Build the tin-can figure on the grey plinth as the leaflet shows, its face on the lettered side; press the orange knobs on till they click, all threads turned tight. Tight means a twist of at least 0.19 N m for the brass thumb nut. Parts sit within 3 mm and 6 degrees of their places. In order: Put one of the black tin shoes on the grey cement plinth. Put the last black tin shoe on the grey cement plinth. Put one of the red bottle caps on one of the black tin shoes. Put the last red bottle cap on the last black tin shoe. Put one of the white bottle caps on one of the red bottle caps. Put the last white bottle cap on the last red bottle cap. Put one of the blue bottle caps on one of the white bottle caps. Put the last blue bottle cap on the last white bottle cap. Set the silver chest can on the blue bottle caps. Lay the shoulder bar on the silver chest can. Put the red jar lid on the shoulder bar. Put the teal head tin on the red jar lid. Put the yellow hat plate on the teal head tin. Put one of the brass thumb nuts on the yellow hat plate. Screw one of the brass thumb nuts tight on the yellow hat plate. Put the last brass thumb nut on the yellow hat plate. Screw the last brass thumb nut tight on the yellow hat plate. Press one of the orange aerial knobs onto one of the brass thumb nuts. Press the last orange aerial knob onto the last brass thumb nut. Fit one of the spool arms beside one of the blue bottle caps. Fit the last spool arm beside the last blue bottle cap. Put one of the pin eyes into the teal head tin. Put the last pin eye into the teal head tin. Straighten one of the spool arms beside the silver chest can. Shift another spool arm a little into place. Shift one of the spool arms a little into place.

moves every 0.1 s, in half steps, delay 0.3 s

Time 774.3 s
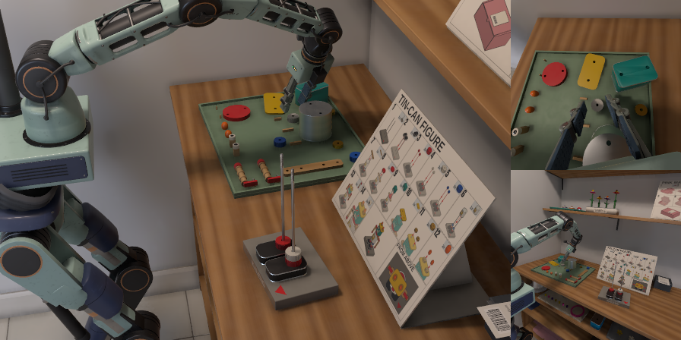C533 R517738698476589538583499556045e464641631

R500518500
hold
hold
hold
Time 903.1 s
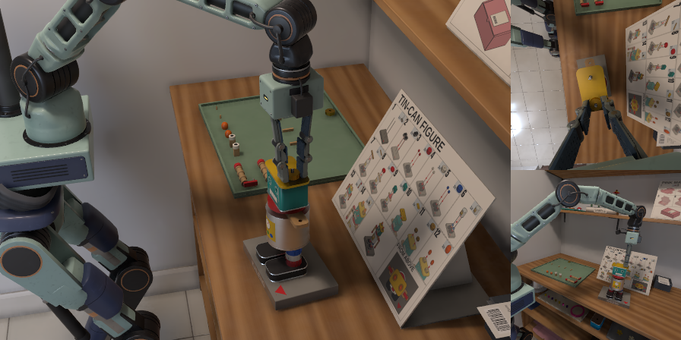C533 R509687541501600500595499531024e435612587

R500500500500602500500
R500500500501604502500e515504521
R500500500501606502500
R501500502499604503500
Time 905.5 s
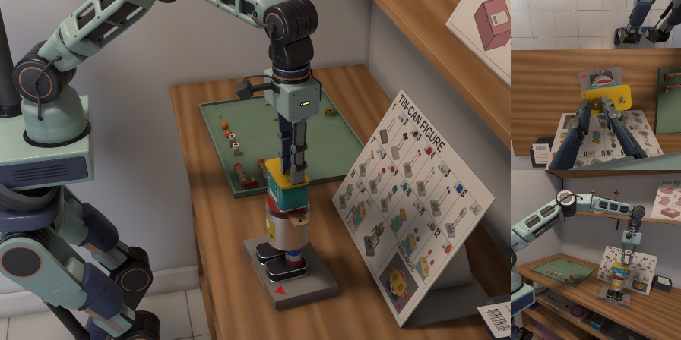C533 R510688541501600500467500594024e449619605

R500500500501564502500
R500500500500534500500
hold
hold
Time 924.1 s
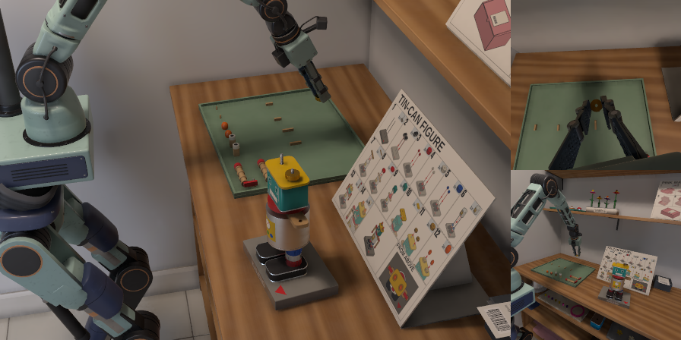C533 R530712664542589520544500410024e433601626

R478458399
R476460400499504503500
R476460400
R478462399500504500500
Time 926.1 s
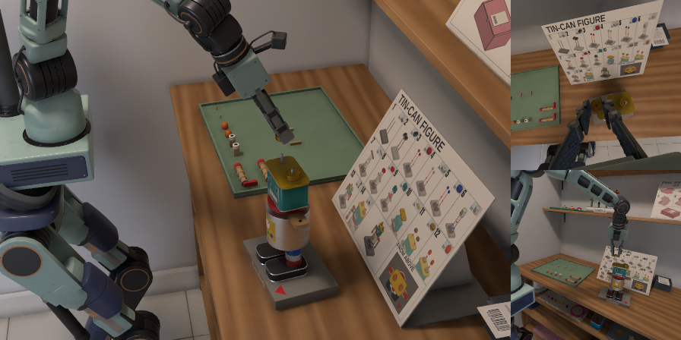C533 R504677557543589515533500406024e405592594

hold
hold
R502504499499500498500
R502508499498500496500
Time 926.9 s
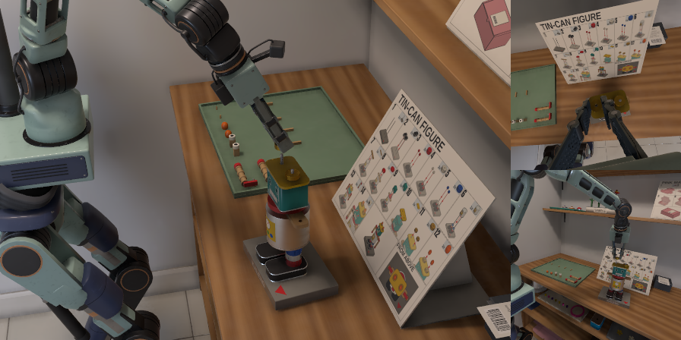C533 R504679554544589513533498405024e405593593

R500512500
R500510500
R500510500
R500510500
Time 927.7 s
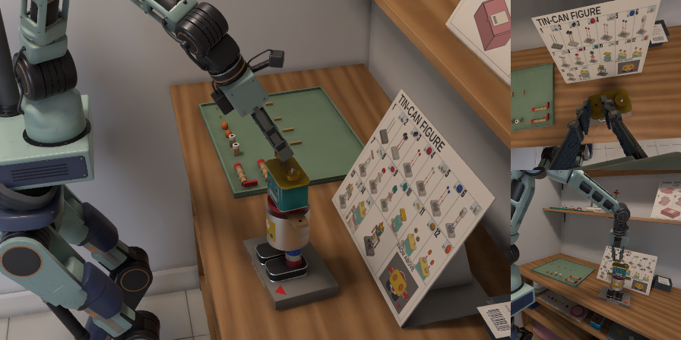C533 R504684554544589513533498406024e406593592

hold
hold
R503504501497500513511
R503504501492500524500
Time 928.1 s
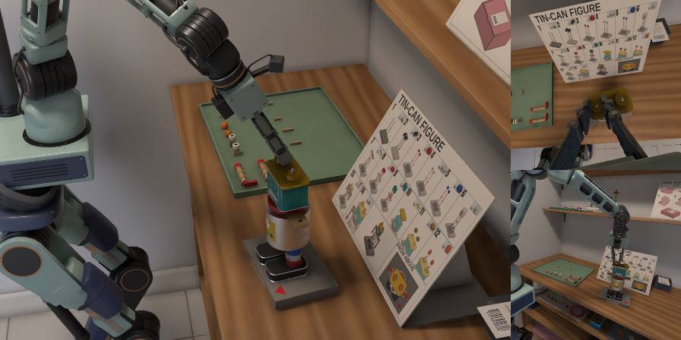C533 R504686554544589513533498406024e406593592

R503502501490500530500
R501498502490500530500
R502500499491500522500
R502500499494500514500
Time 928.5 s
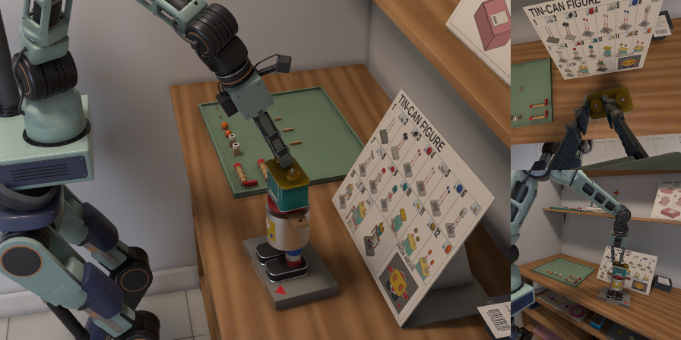C533 R504686554539591512533499406030e409594592

R500500500496500511500
R500500500496500511500
R503502501496500511500
R500500500496500511500
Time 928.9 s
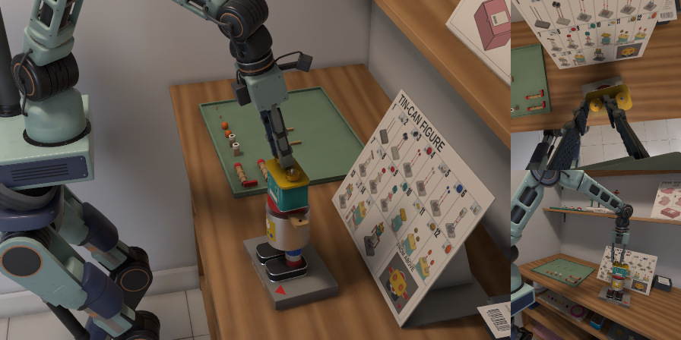C533 R505686554520598506533499406035e417597592

R500500500494500519500
R503500501492498524500
R505502502493480517500
R500502500496456506500
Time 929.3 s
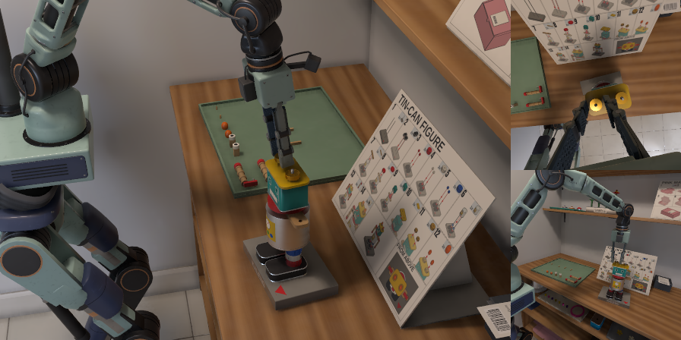C533 R505686554512599503533499406035e421599592

R497500499500432500500
R500500500500416500500
R501500502500406500500
R500500500500406500500
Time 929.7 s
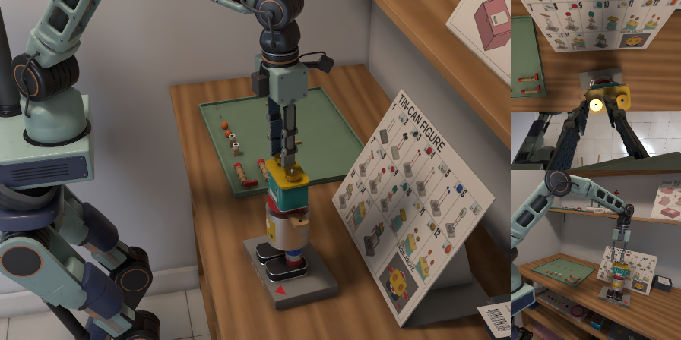C533 R505687555500600499548499412035e427603592

R500500500500406500500
R500500500500406500500
R500500500500408500500
R500500500500408500500
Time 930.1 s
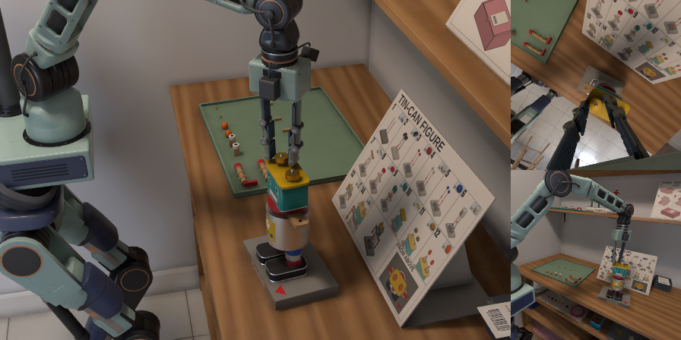C533 R505686555500600499592499460035e425603589

R500500500500406500500
R500500500500410500500
R500500500500424500500
R500500500500448500480
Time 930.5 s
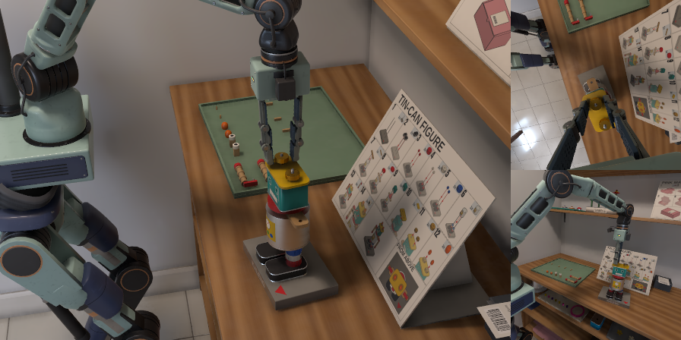C533 R505686555501600499596500529035e424604586

R500500500500494500500e498504492
R500500500500540500500
R499500498500574500500
R500500500500596500500
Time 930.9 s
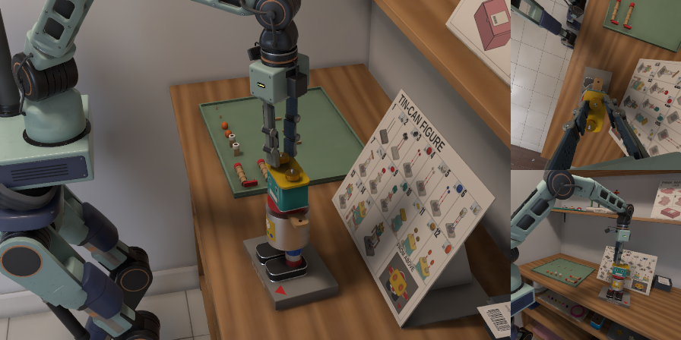C533 R505686555501600499566500575035e422605583

R500500500500606500500
R500500500500604500500
R500500500500606500500
R500500500500600500500
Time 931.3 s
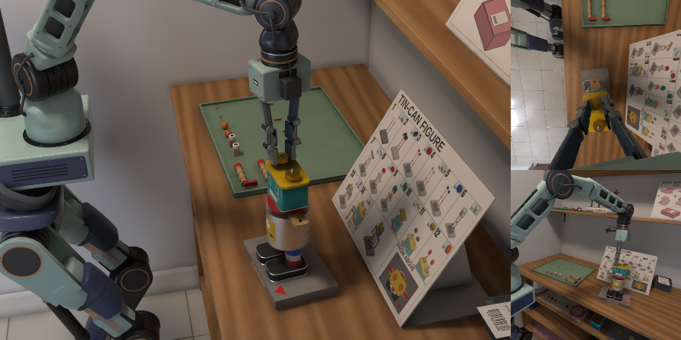C533 R505686555501600499589500545024e423604585

R500500500500576500500
R500500500500550500500
R500500500500536500500
R500500500500534500500
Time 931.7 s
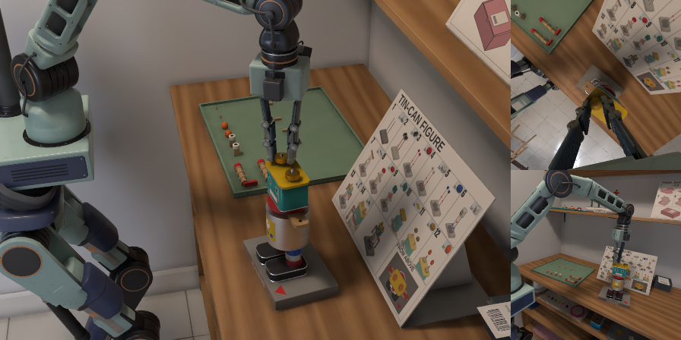C533 R505686555500600500595499470024e425604589

R500500500500534500500
R500500500500540500500
R500500500500564500500
R500500500500590500500
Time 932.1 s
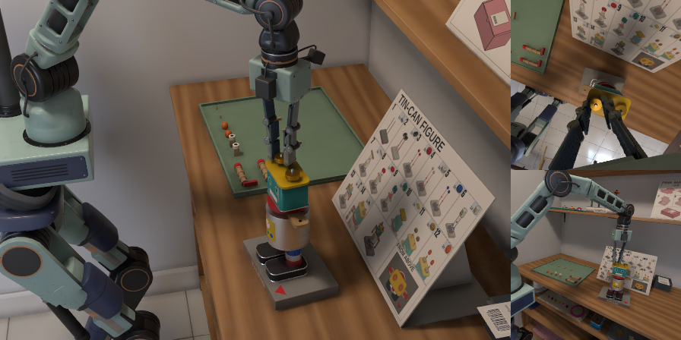C533 R505686555500600500577499436024e426603590

R500500500500602500500
R500500500500606500500
R500500500500606500500
R500500500500606500500
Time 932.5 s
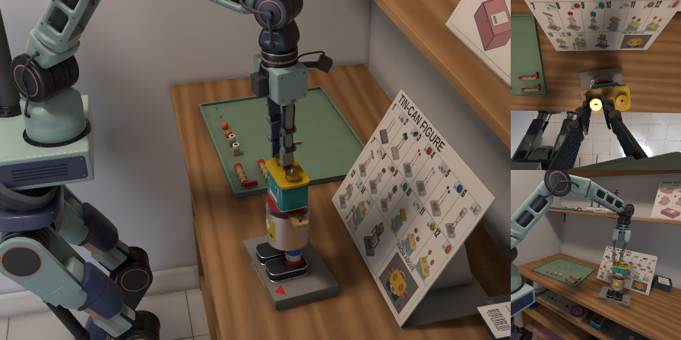C533 R505686555501600500545500411024e427603593

R500500500500604500500
R500500500500604500500
R500500500500604500500e505500511
R500500500500604500500
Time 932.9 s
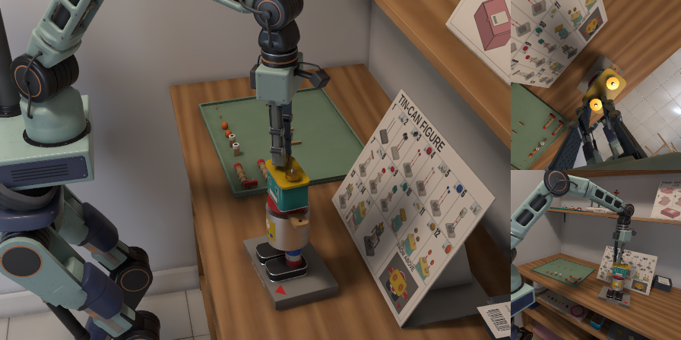C533 R505686554501600500459500409024e429603596

R500500500500604500500
R501500502500604500500
R501500502500604500500
R501500502500606500500
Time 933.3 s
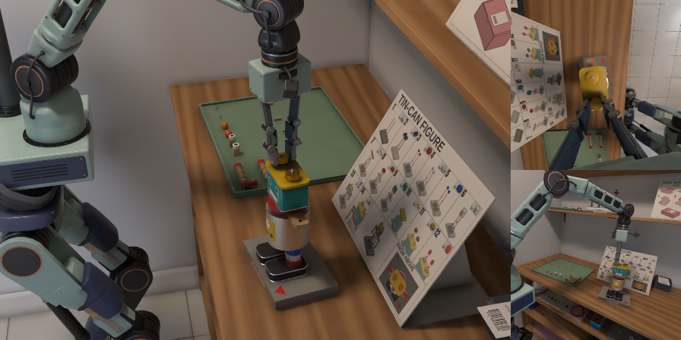C533 R505687554501600500407501464024e431603599

R501500502500604500500
R501500502500606500500
R501500502500604500500
R501500502500604500500
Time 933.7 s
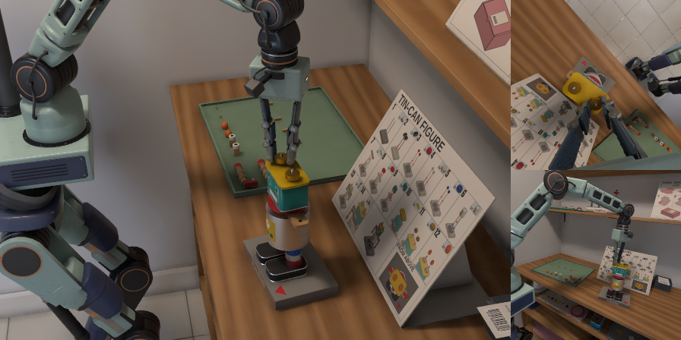C533 R505687554501600500405501531024e433603603

R501500502500604500500
R500500500500600500500
R500500500500584500500
R500500500500562500500
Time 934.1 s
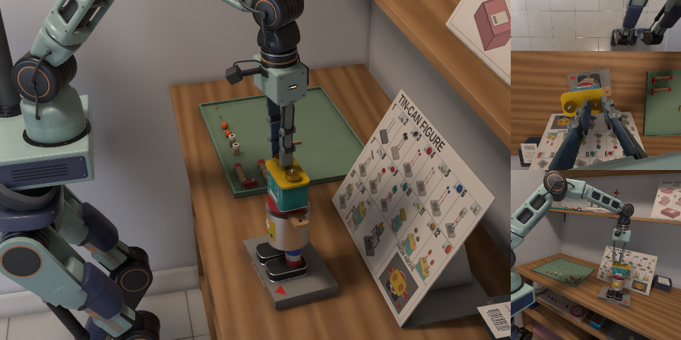C533 R505687554501600500465500594024e435604607

R500500500500536500500
hold
hold
R500500500500476500510
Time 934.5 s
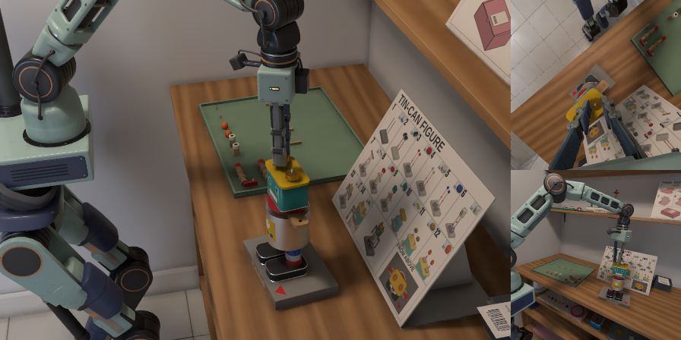C533 R505687555501600500526500597024e437605610

R500500500500448500500
R500500500500424500500
R500500500500404500500
R500500500500396500500
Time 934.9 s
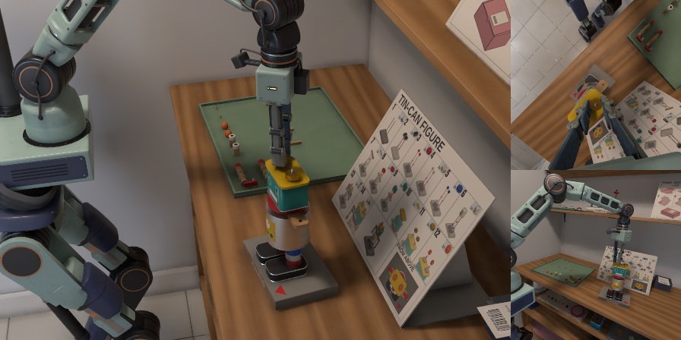C533 R505687555501600500525500597025e437605610

R500500500500394500500
R500500500500396500500
R500500500500396500500e486496476
R500500500500396500500
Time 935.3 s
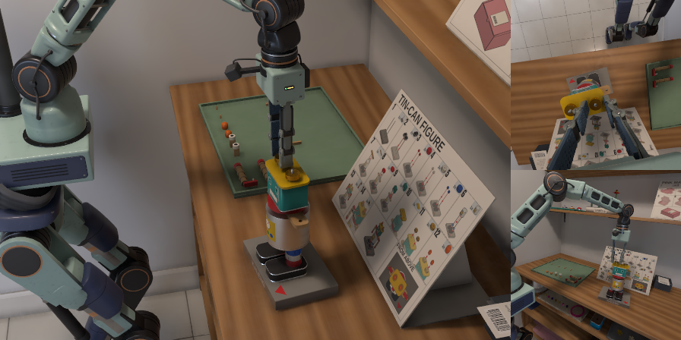C533 R505687555501600500460500592034e435604607

R499500498500394500500
R500500500500394500500
R500500500500394500500
R500500500500398500500
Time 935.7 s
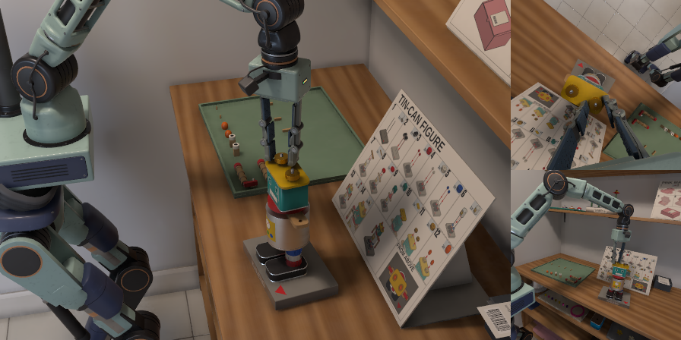C533 R505687555501600500407501537034e432603602

R500500500500396500500
R500500500501396502500
R500500500501396502500
R500500500500396500500
